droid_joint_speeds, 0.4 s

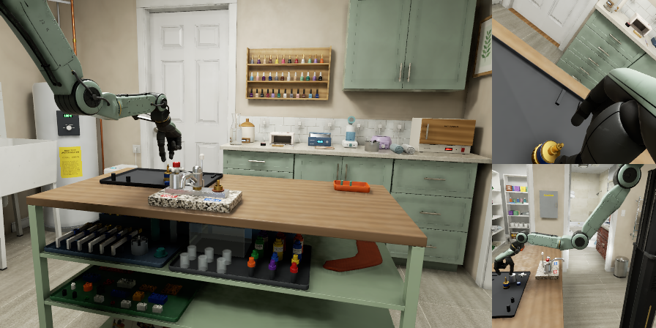R joints 2 27 69 6 -59 -9, 762 16 934, 0 0 -100, 99 11 1, 30, tips 19 22 148, 20 90 150, 8 53 90, -13 49 79. Torso joints 796. Base. Camera -402 -769 1143, 93 34 -17, 34 -94 2

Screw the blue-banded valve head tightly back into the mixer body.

[0.01, 0.02, -0.28, 0.02, 0.25, -0.04, 0.74, 0.000, 0.000, 0.000, 0.000, 0.000, 0.000, 0.000, 0.000, 0.000, 0.000, 0.000, 0.000, 0.000, 0.000, 0.000, 0.000]
